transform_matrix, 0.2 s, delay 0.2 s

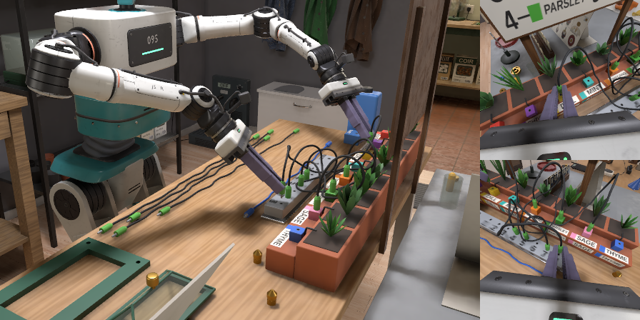R 601 -178 940, 69 20 -69, 29 -96 0, 11. L 726 162 978, 66 -29 -69, -40 -91 0, 11. Base. Camera 943 -1114 1412, -39 84 -38, 90 43 2
right matrix: 0.664 0.286 0.691 0.601 0.200 -0.958 0.204 -0.178 0.720 0.003 -0.694 0.940; gripper: 0.011
left matrix: 0.635 -0.404 0.659 0.726 -0.281 -0.915 -0.290 0.162 0.720 -0.001 -0.694 0.978; gripper: 0.011
base: 0.000 0.000 0.000

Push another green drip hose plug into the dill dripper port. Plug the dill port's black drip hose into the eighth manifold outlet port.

right matrix: 0.658 0.278 0.700 0.600 0.192 -0.961 0.201 -0.178 0.729 0.002 -0.685 0.926; gripper: 0.000
left matrix: 0.619 -0.404 0.674 0.725 -0.275 -0.915 -0.296 0.165 0.736 -0.002 -0.677 0.965; gripper: 0.000
